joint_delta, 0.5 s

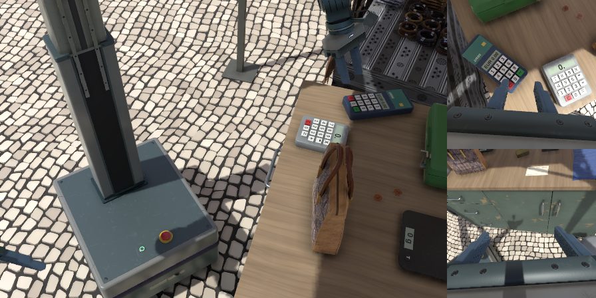R joints 6 30 91 73 -74 125, 558 -318 191, 35 65 -67, 81 -57 -13, 110. L joints -43 67 105 30 -32 48, 352 568 127, 46 10 -88, 20 -98 -1, 42. Torso joints 915. Camera 975 -196 928, -55 33 -77, 52 86 0

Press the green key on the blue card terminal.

R500500500499500500500 L490510506489504521538
